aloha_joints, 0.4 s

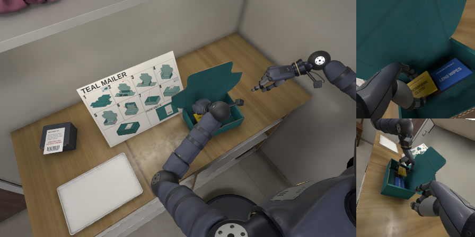R joints 34 61 -31 99 105 -62 -50, 518 -258 153, 11 25 -96, 39 88 27, 10, tips 18 48 123, 23 100 126, 5 47 123, -10 41 60, -22 40 54. L joints 44 16 -58 102 14 -93 59, 542 20 76, 0 0 -100, -100 0 0, 53, tips 16 -12 124, 24 -80 125, 6 -80 125, -10 -43 56, -22 -41 51. Torso joints 759. Base. Camera 146 311 870, 47 -19 -86, -39 -92 -1
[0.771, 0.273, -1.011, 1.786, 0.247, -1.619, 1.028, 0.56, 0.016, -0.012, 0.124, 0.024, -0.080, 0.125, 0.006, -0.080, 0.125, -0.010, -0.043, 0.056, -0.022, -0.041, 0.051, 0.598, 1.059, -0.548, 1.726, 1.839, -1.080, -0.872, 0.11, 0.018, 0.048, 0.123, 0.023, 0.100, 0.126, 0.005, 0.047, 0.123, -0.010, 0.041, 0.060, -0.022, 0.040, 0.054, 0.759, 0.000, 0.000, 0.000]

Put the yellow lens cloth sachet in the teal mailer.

[0.724, 0.281, -1.043, 1.738, 0.205, -1.533, 1.047, 0.40, 0.016, -0.026, 0.123, 0.023, -0.073, 0.125, 0.006, -0.073, 0.124, -0.010, -0.043, 0.056, -0.021, -0.041, 0.051, 0.599, 1.060, -0.547, 1.727, 1.839, -1.080, -0.870, 0.14, 0.016, 0.046, 0.123, 0.024, 0.101, 0.126, 0.006, 0.049, 0.124, -0.011, 0.041, 0.060, -0.021, 0.040, 0.054, 0.758, 0.000, 0.000, 0.000]
